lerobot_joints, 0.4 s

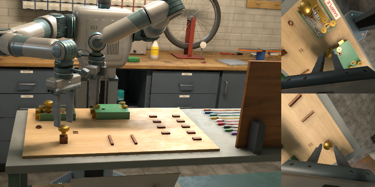R joints 86 32 -82 78 -95 94 0, 713 -227 976, 0 0 -100, 71 -71 0, 52. L joints 113 0 -117 105 -73 60 -23, 487 -89 974, 1 0 -100, -89 46 -1, 29. Torso joints 724. Base. Camera 2021 -292 1481, -93 24 -28, 23 97 7
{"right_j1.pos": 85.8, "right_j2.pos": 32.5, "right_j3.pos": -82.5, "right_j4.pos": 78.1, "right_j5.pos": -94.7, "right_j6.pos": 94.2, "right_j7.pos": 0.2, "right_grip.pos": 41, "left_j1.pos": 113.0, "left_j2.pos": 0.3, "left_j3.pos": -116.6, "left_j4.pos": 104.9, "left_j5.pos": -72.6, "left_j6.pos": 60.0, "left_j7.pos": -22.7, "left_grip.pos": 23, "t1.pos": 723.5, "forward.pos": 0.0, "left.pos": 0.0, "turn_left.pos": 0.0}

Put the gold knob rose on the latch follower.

{"right_j1.pos": 85.9, "right_j2.pos": 32.5, "right_j3.pos": -82.4, "right_j4.pos": 78.0, "right_j5.pos": -94.6, "right_j6.pos": 94.2, "right_j7.pos": 0.1, "right_grip.pos": 41, "left_j1.pos": 117.0, "left_j2.pos": 6.3, "left_j3.pos": -121.1, "left_j4.pos": 117.1, "left_j5.pos": -75.3, "left_j6.pos": 54.7, "left_j7.pos": -7.0, "left_grip.pos": 16, "t1.pos": 722.5, "forward.pos": 0.1, "left.pos": -0.1, "turn_left.pos": 0.0}
